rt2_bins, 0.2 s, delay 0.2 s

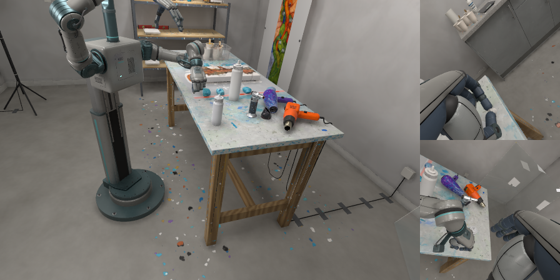R 432 0 1333, 0 0 -100, 93 36 0, 93, tips 15 -10 122, 21 103 119, 4 105 123, -13 105 119, -28 101 98. L 548 46 1031, 0 -1 -100, -68 73 -1, 0, tips 18 -38 104, 20 -56 103, 7 -33 70, -8 -29 65, -17 -31 56. Camera 1151 -911 1511, -38 74 -56, 86 50 7

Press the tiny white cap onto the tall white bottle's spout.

0 128 128 128 128 128 128 0 128 128 128 128 128 128 128 128 128 128 128 128 128 128 128 130 161 146 128 129 137 255 128 128 128 128 128 128 128 128 128 128 128 128 128 128 128
